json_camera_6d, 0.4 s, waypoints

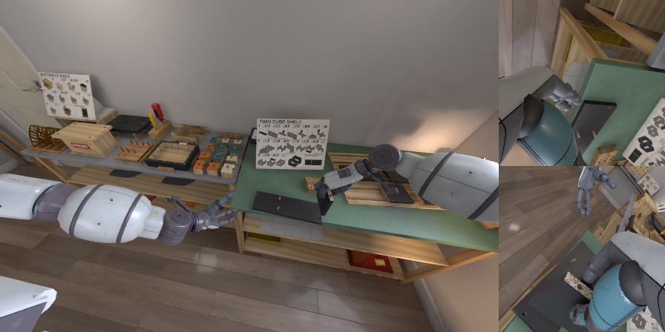R 329 119 709, 1 58 81, -100 -2 2, 10, tips 22 40 153, 29 71 154, 6 70 154. L -67 160 702, 79 -44 43, 0 -71 -71, 119, tips 22 13 152, 30 -129 154, 5 -130 154. Base. Camera 753, 0 -71 -71
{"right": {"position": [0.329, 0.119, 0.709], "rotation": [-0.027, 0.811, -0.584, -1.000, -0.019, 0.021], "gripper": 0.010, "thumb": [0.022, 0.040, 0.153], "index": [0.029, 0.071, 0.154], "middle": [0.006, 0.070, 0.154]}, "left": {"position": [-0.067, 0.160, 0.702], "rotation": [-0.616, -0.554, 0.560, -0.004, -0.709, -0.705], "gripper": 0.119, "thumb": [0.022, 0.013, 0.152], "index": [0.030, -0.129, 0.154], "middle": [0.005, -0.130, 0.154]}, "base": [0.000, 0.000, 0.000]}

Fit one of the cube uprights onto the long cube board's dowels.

{"right": {"position": [0.174, 0.086, 0.726], "rotation": [-0.204, 0.801, -0.562, -0.978, -0.148, 0.144], "gripper": 0.000, "thumb": [0.023, 0.056, 0.148], "index": [0.029, 0.060, 0.150], "middle": [0.007, 0.064, 0.151]}, "left": {"position": [-0.067, 0.161, 0.701], "rotation": [-0.615, -0.554, 0.561, -0.004, -0.709, -0.705], "gripper": 0.119, "thumb": [0.022, 0.014, 0.152], "index": [0.030, -0.129, 0.154], "middle": [0.006, -0.130, 0.155]}, "base": [0.000, 0.000, 0.000]}
